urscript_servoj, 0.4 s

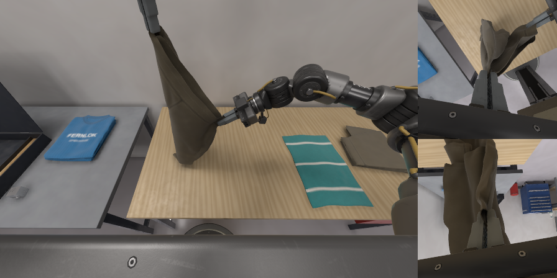R joints 86 41 -85 110 -39 21 65, 496 -44 1130, -7 84 -54, -98 -17 -13, 3. L joints 156 0 -133 77 -75 67 -75, 497 120 1415, 9 3 -100, -69 -72 -8, 3. Torso joints 808. Base. Head 0 52. Camera 126 0 1497, 62 0 -79, 0 -100 0
servoj([1.4996, 0.7074, -1.4794, 1.9118, -0.6881, 0.3584, 1.1292]) # right
rq_move(248) # right
servoj([2.7219, -0.0025, -2.3206, 1.3358, -1.3139, 1.1709, -1.3017]) # left
rq_move(247) # left
set_torso([0.808])
set_base([0.000, 0.000, 0.0000])
set_head([0.0017, 0.9069])

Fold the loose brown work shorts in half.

servoj([1.5879, 0.7310, -1.4755, 1.9533, -0.7558, 0.3193, 1.1621]) # right
rq_move(255) # right
servoj([2.7308, 0.0197, -2.3258, 1.3528, -1.2971, 1.1469, -1.0667]) # left
rq_move(250) # left
set_base([0.000, 0.000, 0.0003])
